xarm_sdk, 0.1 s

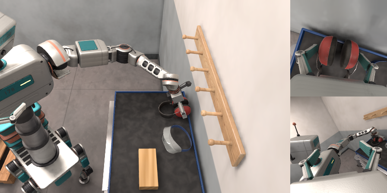R 389 -66 562, -38 92 -8, 89 34 -30, 144. L 631 701 34, 23 30 -92, 79 -62 0, 144. Camera 1057 -144 1133, -44 51 -74, 73 68 4
right.set_servo_cartesian([388.7, -66.1, 561.9, -104.2, -72.1, 36.0])
right.set_gripper_position(849)
left.set_servo_cartesian([630.8, 701.2, 34.3, -179.8, -22.4, 51.9])
left.set_gripper_position(850)

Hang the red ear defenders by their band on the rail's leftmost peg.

right.set_servo_cartesian([388.5, -66.3, 561.9, -104.1, -72.1, 36.0])
right.set_gripper_position(850)
left.set_servo_cartesian([632.2, 702.6, 28.4, -180.0, -22.6, 51.9])
